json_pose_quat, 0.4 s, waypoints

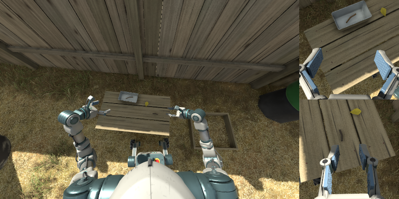R 470 -161 141, 32 65 -69, 93 -37 8, 39. L 501 301 237, 50 -38 -78, -60 -80 0, 96. Base. Camera 288 -2 891, 36 -2 -93, -4 -100 0
{"right": {"position": [0.470, -0.161, 0.141], "rotation": [0.192, -0.752, -0.528, -0.345], "gripper": 0.039}, "left": {"position": [0.501, 0.301, 0.237], "rotation": [0.104, 0.894, -0.301, 0.316], "gripper": 0.096}, "base": [0.000, 0.000, 0.000]}

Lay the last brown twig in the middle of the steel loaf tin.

{"right": {"position": [0.482, -0.084, 0.086], "rotation": [0.175, -0.751, -0.589, -0.241], "gripper": 0.034}, "left": {"position": [0.486, 0.316, 0.250], "rotation": [0.095, 0.903, -0.264, 0.326]}}
